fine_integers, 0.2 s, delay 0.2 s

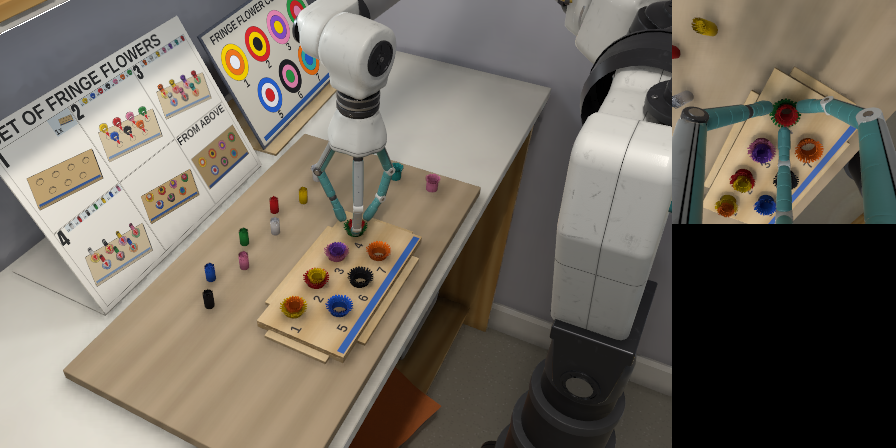R 395 -89 58, 0 0 -100, -100 -4 0, 30, tips 0 -21 200, 20 11 200, -18 11 200. Base. Camera 10 626 756, 38 -65 -66, -86 -51 0
39456,-8893,5848,-22670,21735,-49,3026,0,-2108,19972,1974,1150,19953,-1777,1055,19983,0,0,0

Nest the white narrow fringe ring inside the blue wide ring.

39559,-8995,7143,-22669,21732,-45,3371,0,-2341,19967,2001,1180,19951,-1999,1164,19977,-1,-3,0
